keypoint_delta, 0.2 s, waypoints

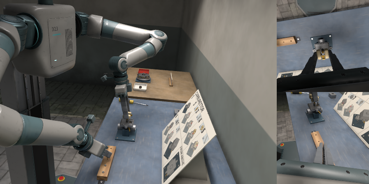R -90 610 808, 40 70 58, 82 0 -57, 4. L -23 539 1044, 20 98 -1, 9 0 100, 45. Base. Camera 660, 2 37 93, 100 -6 0

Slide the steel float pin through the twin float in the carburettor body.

R500500500504501497496501502 L501510499499499495500499504 B500500500
